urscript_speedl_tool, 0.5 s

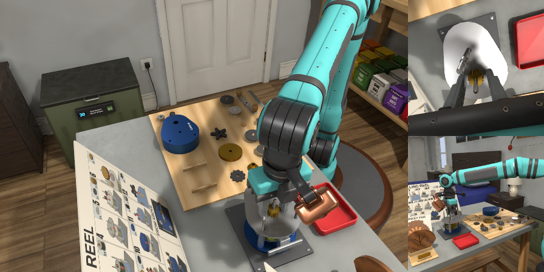R 122 558 390, 0 100 -1, 95 0 31, 38. Camera 1510, -3 66 75, 100 4 0

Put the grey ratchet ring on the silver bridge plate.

speedl(in_tool([0.000, -0.001, -0.061, 0.00, 0.01, 0.00]), a=5)
rq_move(177)
